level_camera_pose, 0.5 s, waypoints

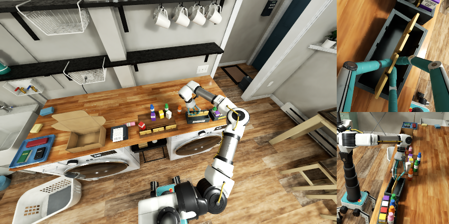R 240 815 588, 44 90 5, 10 1 -100, 7, tips 0 -7 200, 10 5 199, -9 5 199. Camera 1935, 0 80 59, 100 0 0
R560704397544590505510501400007t500500500i500500500m500500500

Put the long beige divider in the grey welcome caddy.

R561711397541591505510501400004t500515494i497489497m503489497
